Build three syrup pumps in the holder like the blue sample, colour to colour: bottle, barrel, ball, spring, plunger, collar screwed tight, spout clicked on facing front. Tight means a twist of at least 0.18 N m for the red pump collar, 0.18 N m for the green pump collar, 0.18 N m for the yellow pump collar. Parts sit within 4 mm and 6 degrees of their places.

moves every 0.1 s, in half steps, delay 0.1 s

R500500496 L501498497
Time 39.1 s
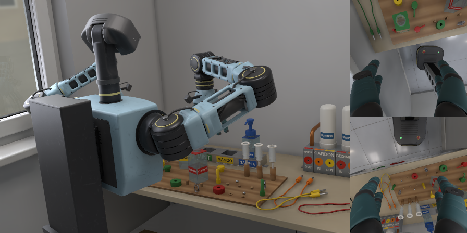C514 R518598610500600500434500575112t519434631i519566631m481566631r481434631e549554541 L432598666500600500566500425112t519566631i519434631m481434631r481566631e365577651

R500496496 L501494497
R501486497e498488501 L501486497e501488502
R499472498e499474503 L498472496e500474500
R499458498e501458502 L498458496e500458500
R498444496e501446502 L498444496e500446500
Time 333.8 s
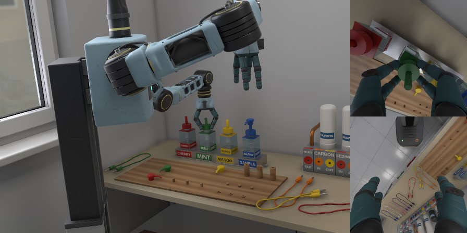C514 R547555572500600500493500600112t519434631i519566631m481566631r481434631e530511498 L524630732500600500600500500032t519524631i519476631m481477631r481524631e475582673

Lt500499501i500498501m500498501r500496501
L497498497500500500500t500499499i500504499m500503499r500497499
L498498499500542500500t500495498i500509497m500509497r500492497
L498500499500584500500t500492497i500514495m500513495r500488495
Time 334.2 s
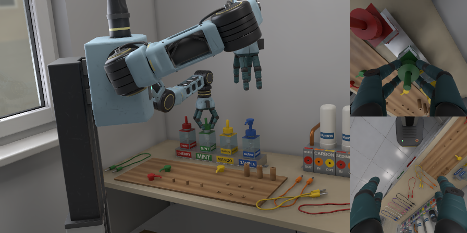C514 R547555572500600500493500600112t519434631i519566631m481566631r481434631e530511498 L524630732500600500597500523027t519522631i519478631m481478631r481520631e477583672

L498500499502618499500e472488523
L497498497501632498500m500510497
L497498497499636498500
L497498497499638498500
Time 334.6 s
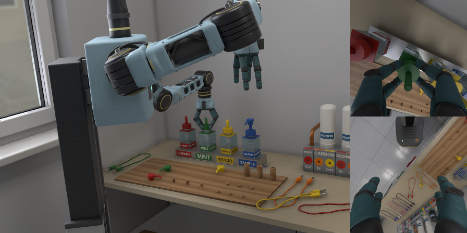C514 R547555572500600500493500600112t519434631i519566631m481566631r481434631e530511498 L524630733500600501595501470023t519520630i519480630m481482630r481519630e473582675

L497498497500638500500
L499498496499640498500
L497498497500640500500
L498498499498640499500
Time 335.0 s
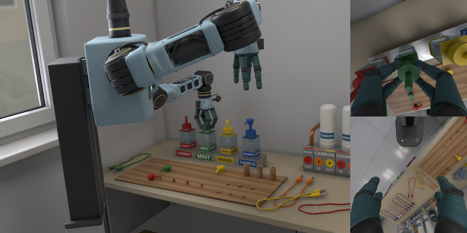C514 R547555572500600500493500600112t519434631i519566631m481566631r481434631e530511498 L524630732500600501548501412023t519520630i519480630m481481630r481519630e468579679

L498498499498638499500
L498498499498638499500
L498498499499638498500
L497498497499640498500
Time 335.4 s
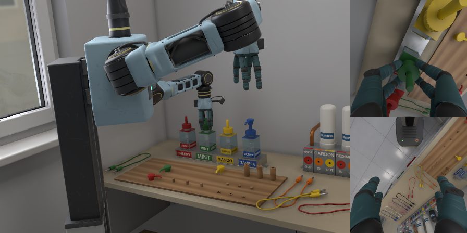C514 R547555572500600500493500600112t519434631i519566631m481566631r481434631e530511498 L524630732500600500473500404023t519520630i519480630m481481630r481519630e466576682

L499498496499640498500
L497498497500640500500
L497498497500640500500
L497498497500638500500
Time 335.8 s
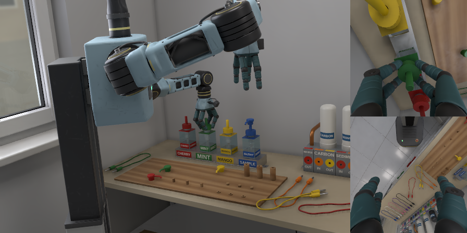C514 R547555572500600500493500600112t519434631i519566631m481566631r481434631e530511498 L524630732500600500413500450023t519520630i519480630m481481630r481519630e463572685

L497498497498638501500
L497498497498638501500
L497498497498640499500
L497498497499640498500
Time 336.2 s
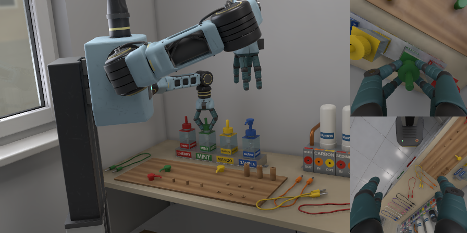C514 R547555572500600500493500600112t519434631i519566631m481566631r481434631e530511498 L524630732500600500403500524023t519520630i519480630m481481630r481519630e462568688

L497498497499640498500
L497498497500640500500
L497498497500640500500
L497498497500640500500
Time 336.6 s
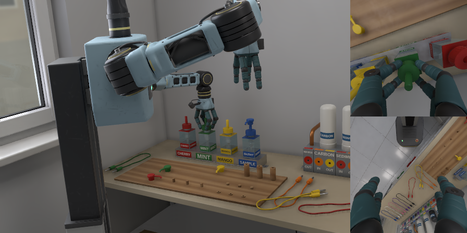C514 R547555572500600500493500600112t519434631i519566631m481566631r481434631e530511498 L524630732500600500448500585023t519520630i519480630m481481630r481519630e461565689

L497498497500638500500
L497498497500638500500
L498498499500638500500
L498498499500632500500
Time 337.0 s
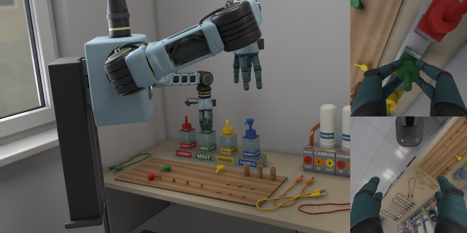C514 R547555572500600500493500600112t519434631i519566631m481566631r481434631e530511498 L524631732500600500522500598023t519520630i519480630m481481630r481519630e461562691

L497498497500598500500
Lm500508498
hold
hold
